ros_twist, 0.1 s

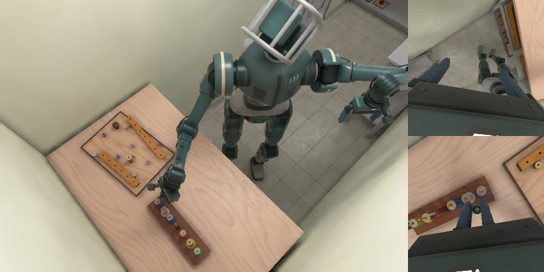R 482 -485 138, 17 -35 -92, -89 -45 1, 19. L 289 279 455, 0 0 -100, 0 -100 0, 110. Base. Camera 828 -302 1421, -45 0 -89, 3 100 -1

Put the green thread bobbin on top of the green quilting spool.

right_twist: {linear: {x: 0.206, y: 0.130, z: 0.021}, angular: {x: 0.02, y: -0.01, z: 0.70}}
right_gripper: {position: 0.017}
left_twist: {linear: {x: 0.000, y: 0.000, z: 0.000}, angular: {x: 0.00, y: 0.00, z: 0.00}}
left_gripper: {position: 0.110}
cmd_vel: {linear: {x: 0.000, y: 0.000}, angular: {z: 0.00}}
